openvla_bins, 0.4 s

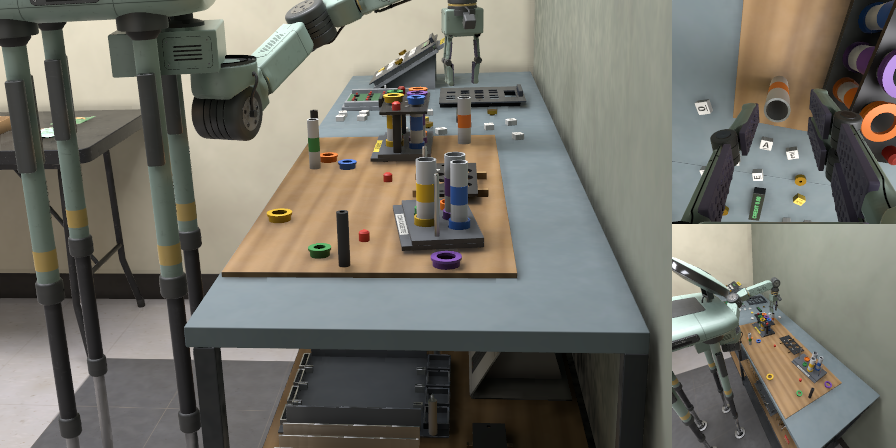R 281 -330 2051, 4 95 31, -100 6 -6, 44. Base. Camera 502, -5 -95 -31

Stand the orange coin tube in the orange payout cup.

130 131 138 128 128 128 93 128 128 128
